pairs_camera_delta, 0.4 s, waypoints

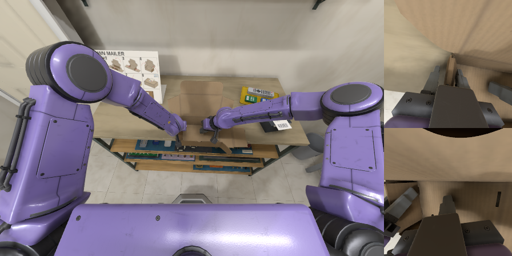R 57 16 736, -43 29 86, 90 13 41, 0. L -72 -10 735, 2 1 100, 100 3 -2, 40. Base. Head 0 57. Camera 1496, 0 -54 -84

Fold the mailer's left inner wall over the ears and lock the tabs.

R: position x=-1 y=+6 z=+8 rotation rx=-0.4 ry=+0.2 rz=-0.2 grip=+1 | L: position x=-1 y=-1 z=+3 grip=-10 | base forward=+0 left=+0 turn_left=+0.0 | head pan=+0.1 tilt=-0.2
